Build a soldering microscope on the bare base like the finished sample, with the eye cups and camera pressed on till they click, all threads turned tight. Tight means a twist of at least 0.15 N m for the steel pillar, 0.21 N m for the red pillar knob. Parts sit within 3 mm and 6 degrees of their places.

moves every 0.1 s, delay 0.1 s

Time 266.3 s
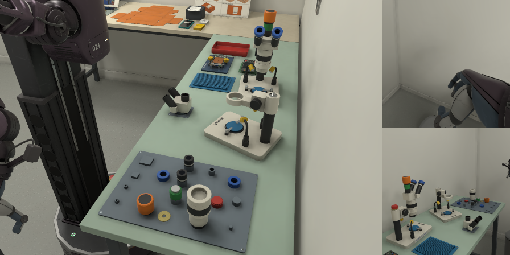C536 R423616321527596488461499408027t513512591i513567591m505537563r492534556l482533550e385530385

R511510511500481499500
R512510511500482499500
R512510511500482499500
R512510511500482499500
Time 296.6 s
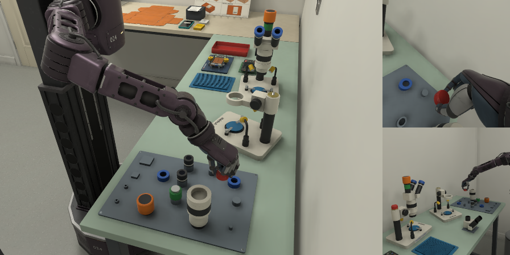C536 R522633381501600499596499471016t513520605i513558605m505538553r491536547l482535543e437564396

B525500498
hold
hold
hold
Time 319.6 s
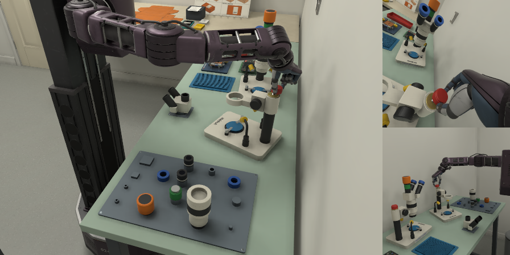C536 R566609446498600508575497566014t513521604i513558606m505538553r491536547l482535543e485566420

Rl500500501
R499500501t500507499i501495499
R498500501
hold
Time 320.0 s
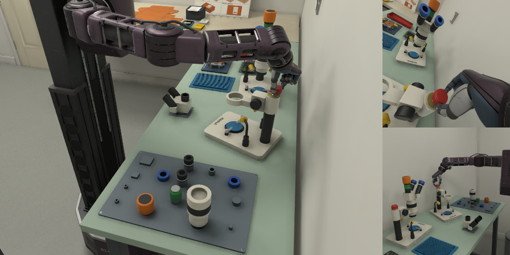C536 R565609446498600508575496566015t513520604i513558605m505538554r491536548l482535544e485566419

hold
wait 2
R499500502
hold
R499501502
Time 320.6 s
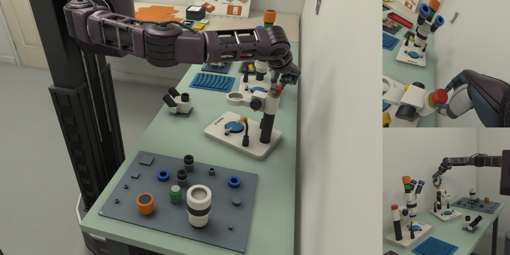C536 R565609446498600508575496566015t513520604i513558605m505538554r491536548l482535544e484566419

R500501502
R500501502
R500501502
R500502501i501493499m500499501
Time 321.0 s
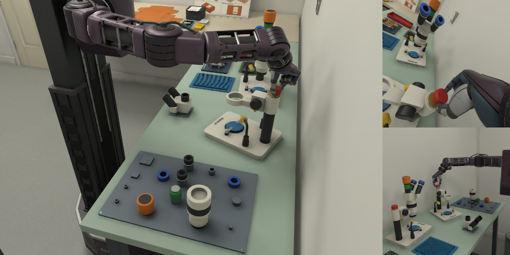C536 R565610446498600508575496566015t513520604i513558605m505538554r491536548l482535544e484566419

Rt501508498i501491498
R499502502t501510498i501490498m500500499
Rt502511497i502488497r500500499l500500499
R499499501t502513497i502487497
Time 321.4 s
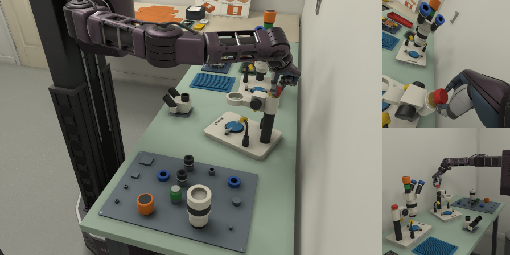C536 R565610446498600508575496566014t512520604i513558605m505537554r491536548l482535544e484566419

R500499502
Ri501486496
hold
hold
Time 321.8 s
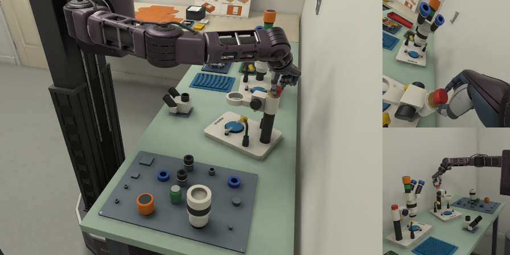C536 R565610446498600508575497566014t512520604i513557605m505538553r491536547l481535543e485566420

hold
Rt502515497
hold
hold
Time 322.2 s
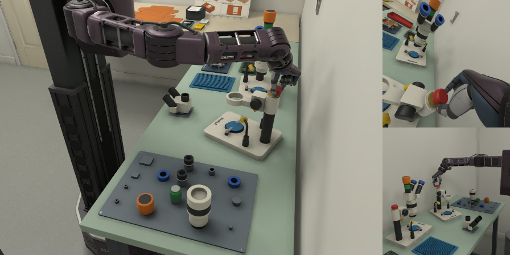C536 R565610446498600508575497566014t512520604i512557605m505538553r491536547l481535543e485566420

R499497502t503513497i502489497
R499495502t503512497i502490498
R496494504497501498500t502509498i502493499
R491494506495501496500t500505499i501496499
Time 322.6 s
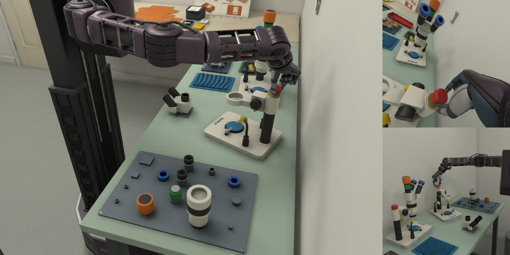C536 R565609446497600508575497566014t513520604i513557605m505538553r491536547l481535543e485566419

R485496509492500493500t499503499i500496499m500500502r500500501l501500501
R481498512491500492500r500499502l501499502
R480500513490500492500m500499503r500499503
R482501513491500492500t500505499i501495499
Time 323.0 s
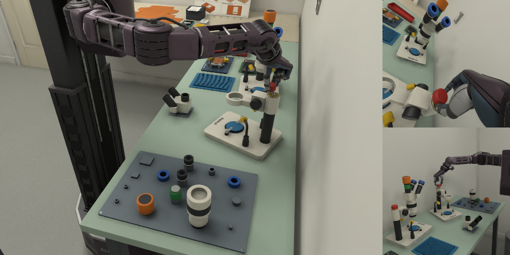C536 R560608449506600497575497566016t513520604i513558605m505537554r491535548l482534544e478562413

R486505510493499494500t500506499i501494499m500500501
R492509506496499497500t501507499i501493499m500501499r500501499e496497497
R497510503t500506499i500494499l500501499
R498508502t500504499i500496499l500501500
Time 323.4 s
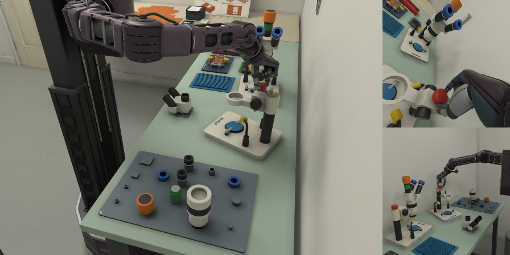C536 R555610452515598487575497566015t513520604i513558605m505537556r492535550l482534545e474559409

R499505502m500499501r500500501l500500501
hold
Rr500499501
R499499501
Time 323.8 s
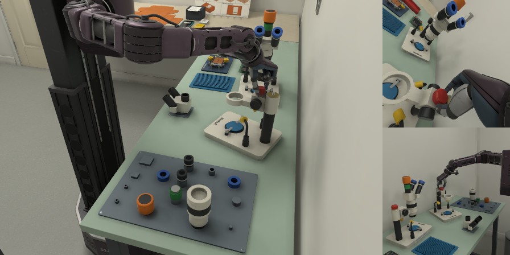C536 R554613452515598487575497566015t513520604i512558605m505536556r492535550l482534546e475560409

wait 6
R500499501
hold
R500499502
hold
hold
hold
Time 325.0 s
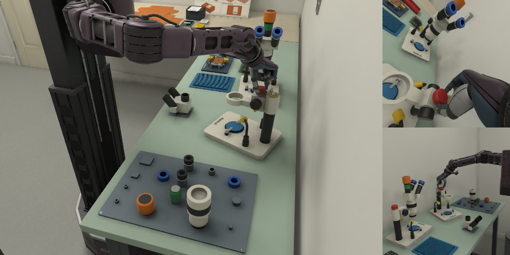C536 R555613452515598487575497566015t513520604i512558605m505536556r492535550l482534546e475560409

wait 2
R499500501502500501500
R499502500505500504500t499504500m500500501
R500503498507500506500
R500503499506500506500
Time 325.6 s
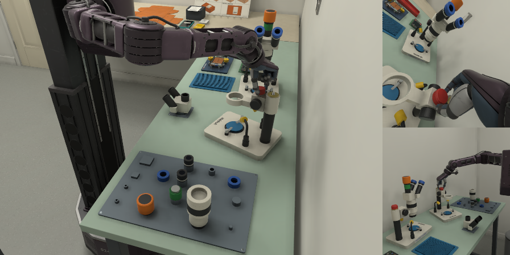C536 R554613452511599492575497566015t512519604i512558605m505536557r492535550l482534546e475561409

R499503500504500504500
R499502501
R499502501
R499501501500500500500t500505499i501496499
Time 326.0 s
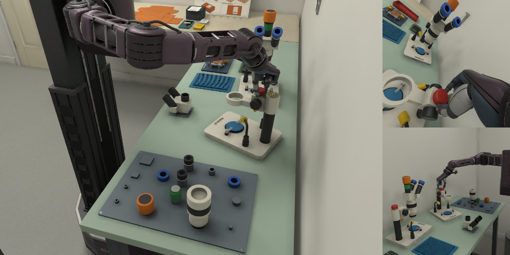C536 R554614452507600497575497566015t512519605i512558605m505536557r492535550l482534546e475563410

R500499501i501495499
Rt501506499i501494499m500501499
Rr500501499l501500499
hold
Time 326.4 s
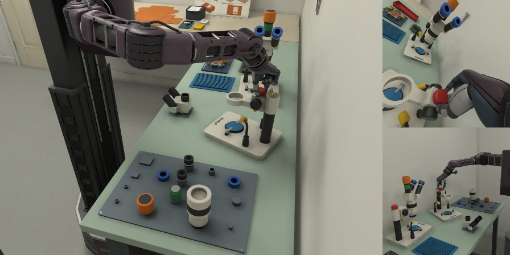C536 R555614452506600497575497566015t512520604i513558605m505537556r492535550l482534546e475563410

hold
R499500501
Rt501504499i501496500
Rr500499501l500500501
Rm500500501
Rt500504499
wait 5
Rt500502500i500498500
Rt500499500i500499500
